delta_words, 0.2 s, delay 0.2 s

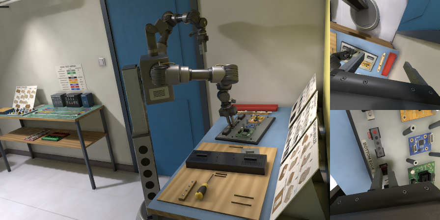R 353 694 1702, 19 98 0, 81 -16 -56, 15. L 260 229 2063, 0 100 0, 37 0 93, 110. Base. Camera 738, -4 30 95, 99 15 0

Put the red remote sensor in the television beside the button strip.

R left 4 down 3 near 1 tipaway 0 close 15 L right 0 B500500500
